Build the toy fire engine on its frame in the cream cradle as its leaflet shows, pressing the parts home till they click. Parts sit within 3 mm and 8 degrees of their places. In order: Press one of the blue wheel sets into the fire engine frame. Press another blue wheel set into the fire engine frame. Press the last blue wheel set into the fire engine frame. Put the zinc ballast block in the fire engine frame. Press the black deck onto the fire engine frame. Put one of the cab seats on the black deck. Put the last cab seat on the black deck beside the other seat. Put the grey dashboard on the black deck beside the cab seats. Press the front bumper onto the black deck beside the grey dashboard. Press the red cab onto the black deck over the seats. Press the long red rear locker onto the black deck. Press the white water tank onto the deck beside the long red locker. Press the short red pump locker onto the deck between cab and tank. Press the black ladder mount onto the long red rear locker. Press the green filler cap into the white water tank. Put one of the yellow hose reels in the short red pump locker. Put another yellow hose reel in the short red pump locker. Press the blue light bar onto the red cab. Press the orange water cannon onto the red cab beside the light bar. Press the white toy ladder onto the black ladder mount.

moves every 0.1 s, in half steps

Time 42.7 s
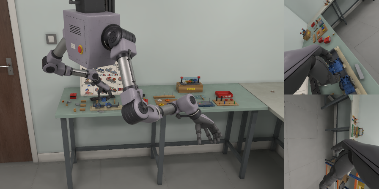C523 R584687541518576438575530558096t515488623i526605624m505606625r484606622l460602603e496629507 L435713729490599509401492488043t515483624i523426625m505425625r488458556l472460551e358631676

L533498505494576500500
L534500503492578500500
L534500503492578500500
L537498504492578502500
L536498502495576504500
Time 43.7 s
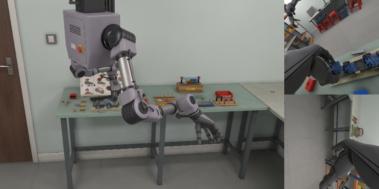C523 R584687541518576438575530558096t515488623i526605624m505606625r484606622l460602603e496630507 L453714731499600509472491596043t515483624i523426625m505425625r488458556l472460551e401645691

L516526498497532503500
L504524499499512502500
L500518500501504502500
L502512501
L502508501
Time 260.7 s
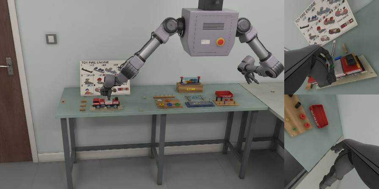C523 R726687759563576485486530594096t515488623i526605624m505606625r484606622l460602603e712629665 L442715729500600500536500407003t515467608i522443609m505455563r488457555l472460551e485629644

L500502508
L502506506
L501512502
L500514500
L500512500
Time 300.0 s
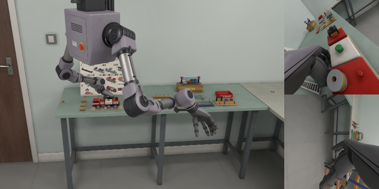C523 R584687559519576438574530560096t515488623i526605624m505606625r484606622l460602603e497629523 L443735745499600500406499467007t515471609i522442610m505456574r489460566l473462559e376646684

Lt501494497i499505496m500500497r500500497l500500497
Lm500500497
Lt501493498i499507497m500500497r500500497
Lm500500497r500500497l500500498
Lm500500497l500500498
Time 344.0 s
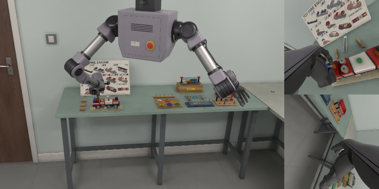C523 R668687655547576455536530588096t515488623i526605624m505606625r484606622l460602603e609629581 L422712727500600500537500407002t515467608i522444609m505455563r488457555l472459550e405625637

hold
hold
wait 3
L498500501500498500500
L495500504500496500500
L495500504500496500500
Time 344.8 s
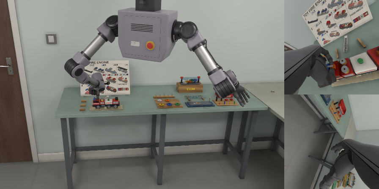C523 R668687655547576455536530588096t515488623i526605624m505606625r484606622l460602603e609629581 L421713727501600500538500408002t515467608i522444609m505455563r488457555l472459550e405625638

L496502501501496502500
L498510501
L502516499500500500500
L502510499
hold
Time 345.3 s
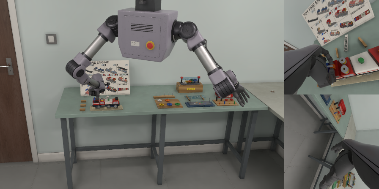C523 R668687655547576455536530588096t515488623i526605624m505606625r484606622l460602603e609629581 L421715728500600500539500408002t515467608i522444609m505455563r488457555l472459550e406627637

hold
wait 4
L502502499
L502504499
hold
hold
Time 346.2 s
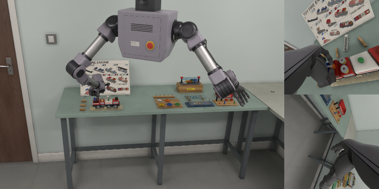C523 R668687655547576455536530588096t515488623i526605624m505606625r484606622l460602603e609629581 L421715727500600500539500408002t515467608i522444609m505455563r488457555l472459550e407627637

hold
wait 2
L501500498t501497499i500504498
Lt501500500i500501500
L501500498t500501500i500499500
Lt500501500
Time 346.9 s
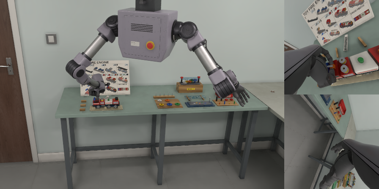C523 R668687655547576455536530588096t515488623i526605624m505606625r484606622l460602603e609629581 L421715727500600500539500408004t515468608i522443610m505455563r488457555l472459550e406627637

Lt500501500i500499500
L502498499t500502500i500499500
L502490499t500504500i500496500
L500484500i500495499
L500484500t500501500
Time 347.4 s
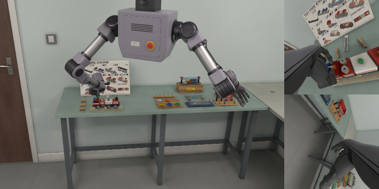C523 R668687655547576455536530588096t515488623i526605624m505606625r484606622l460602603e609629581 L421713727500600500539500408010t515472608i522438609m505455563r488457555l472459550e405626637

L500488500i500497500m500501505r500502505l500502504
Lm500502507r500503506l500501504
Lm500502508r500503507l500501504
Lm500500506r500501506l500501505
Lm500499505
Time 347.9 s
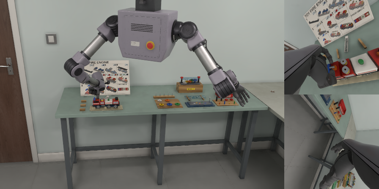C523 R668687655547576455536530588096t515488623i526605624m505606625r484606622l460602603e609629581 L421712727500600500539500408009t515471608i522436609m505458571r489460563l473461555e404624637

Lt501498500i500501500r500499503l500501504
Lt501495500i500505500r500500502l500501502
L500500500500502500500t500495500r500500501
L502502499i500505500
L502502499500504500500t500498500i500504500
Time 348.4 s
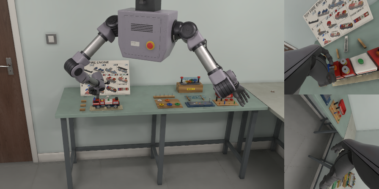C523 R668687655547576455536530588096t515488623i526605624m505606625r484606622l460602603e609629581 L422712727500600500538500408002t515466608i522442609m505456574r489460566l473463559e404624637

Lt500498500
L501502502t500498500
L502506501502502499500t500501500
L502510499t501497498i500505498m500500499r500500499l500500499
L499514498t500498500i500501500m500500501r500499500l500500501
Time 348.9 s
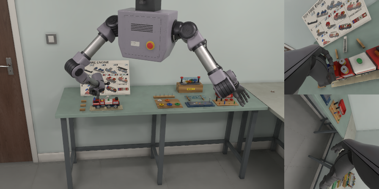C523 R668687655547576455536530588096t515488623i526605624m505606625r484606622l460602603e609629581 L422713727500600501536501407000t516463607i521446608m505456574r489460566l473463559e405625637

L499518496t501497500i500503499m500500499r500500499l500500499
L500524494t500498500m500500498r500500498l500500498
L502530493t500497500i500502499m500500497r500500497
L502532493t500496501i500503500m500500497r500500497l500500498
Lm500500497r500500497l500499498
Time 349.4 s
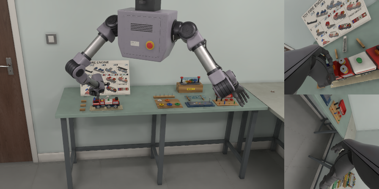C523 R668687655547576455536530589096t515488623i526605624m505606625r484606622l460602603e609629581 L422714728501600502536501407000t516464604i522446605m505456570r489460562l473462556e406626637

hold
Lt501494502i500504501m500500497r500499498l500499498
hold
L502530493t501493501i500506500m500500497r500499498l500499498
L502528493t501494500i500505500
L500518494t500498500i500502500m500500501r500501500l500500501
L500504494t500501500i500499500
L501494496499498502500r500500501
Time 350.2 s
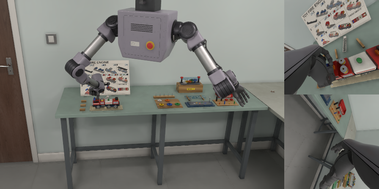C523 R668687655547576455536530588096t515488623i526605624m505606625r484606622l460602603e609630581 L422714727501600501536501407000t516463604i522446605m505456568r489459560l473461555e405626637

L499486498t500502500
L500486500t500501500i500499500
L498494501r500500501
Lt500501502i500496502m500500503r500501503l500501502
Lt500502503i500495503m500500504r500501504l500501503
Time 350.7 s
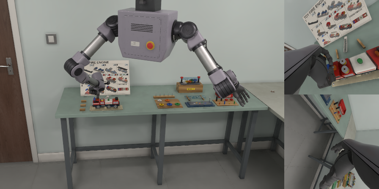C523 R668687655547576455536530588096t515488623i526605624m505606625r484606622l460602603e609629581 L422712727500600501537501407000t516465604i522444606m505456569r489459561l473461556e404624637

L501498502t500503503i500495503m500500505r500501504l500501503
L503492510500492500500t500506503i501493502r500500503
L507486523500482500500t500509502i501491501l500500501
L512490549500466500500t500510501i501491501m500500501l500500501
L518498570500450500500t500507501
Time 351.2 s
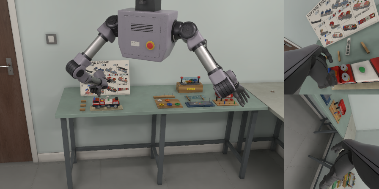C523 R668687655547576455536530588096t515488623i526605624m505606625r484606622l460602603e609629581 L423710732500600501549501413015t515474608i523432609m505456574r489460565l473462559e408629640

L523502587500436500500t500503500
L526506597498428501500i500499500
L525508603499424502500
L525510603501424502500
L527518601500424500500
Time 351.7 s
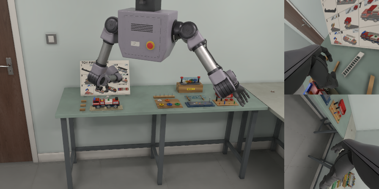C523 R668687655547576455536530588096t515488623i526605624m505606625r484606622l460602603e609629581 L429711758500600500592500460019t515477608i523430610m505457574r489460566l473462559e435650668

L525534595498428501500
L519558574499446502500
L511580547501466502500
L505574517501484502500
L501550504
